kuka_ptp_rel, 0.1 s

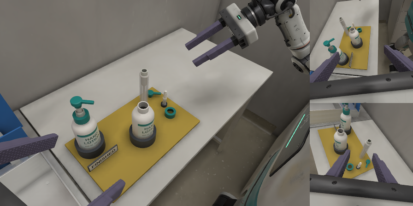R joints 44 52 -16 128 -98 82 -4, 464 -154 274, 50 60 -63, 82 -56 12, 64. L joints 14 79 20 109 131 -91 133, 368 294 324, 19 -75 -63, -98 -20 -5, 128. Torso joints 336. Base. Camera 196 332 627, 44 -52 -73, -73 -68 5

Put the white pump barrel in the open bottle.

R: PTP_REL {A1 0.07, A2 -3.70, A3 -3.33, A4 -2.17, A5 -6.30, A6 -1.79, A7 3.40}
R: GRIP(55.7)
L: PTP_REL {A1 0.14, A2 0.21, A3 -0.17, A4 -0.03, A5 0.16, A6 0.11, A7 -0.01}
